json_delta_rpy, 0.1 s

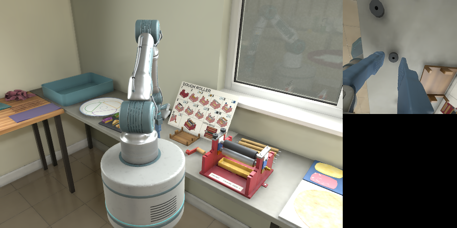R 363 -264 44, 0 -7 -100, 13 -99 7, 38. Base. Camera -828 380 838, 77 -48 -43, -53 -85 0

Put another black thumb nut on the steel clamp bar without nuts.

{"arm": {"position": {"x": 0.0, "y": 0.0, "z": -1.6}}}
